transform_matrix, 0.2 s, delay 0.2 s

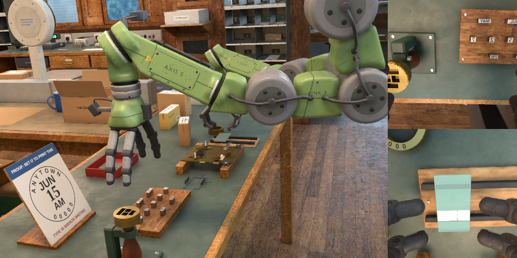R 485 -380 51, 0 -1 -100, -100 0 0, 50, tips 18 -33 132, 18 33 132, -18 33 132, -18 -33 132. L 483 284 186, 0 0 -100, 0 -100 0, 126, tips 18 74 147, 18 -74 147, -18 -74 147, -18 74 147. Base. Camera 55 1064 535, 33 -89 -30, -94 -33 -7
right matrix: -0.002 -1.000 -0.001 0.485 -1.000 0.002 -0.006 -0.380 0.006 0.001 -1.000 0.051; gripper: 0.050; thumb: 0.018 -0.033 0.132; index: 0.018 0.033 0.132; middle: -0.018 0.033 0.132; ring: -0.018 -0.033 0.132
left matrix: 1.000 -0.001 -0.001 0.483 -0.001 -1.000 0.001 0.284 -0.001 -0.001 -1.000 0.186; gripper: 0.126; thumb: 0.018 0.074 0.147; index: 0.018 -0.074 0.147; middle: -0.018 -0.074 0.147; ring: -0.018 0.074 0.147
base: 0.000 0.000 0.000

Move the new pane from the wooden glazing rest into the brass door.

right matrix: 0.007 -1.000 -0.003 0.485 -1.000 -0.007 0.007 -0.380 -0.007 0.003 -1.000 0.030
left matrix: 1.000 -0.001 -0.002 0.483 -0.001 -1.000 0.001 0.284 -0.002 -0.001 -1.000 0.186
